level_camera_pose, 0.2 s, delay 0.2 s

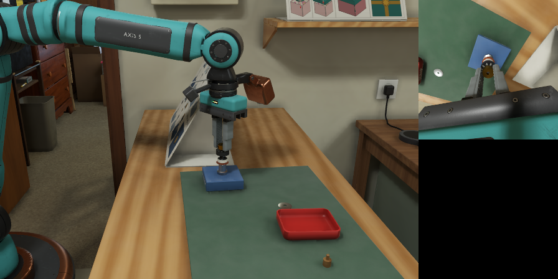R 32 336 875, 1 100 0, -68 1 73, 20. Base. Camera 450, 0 35 94, 100 0 0
R508584469501600500432501573020 B500500500

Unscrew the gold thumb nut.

R508584469500600500430500572016
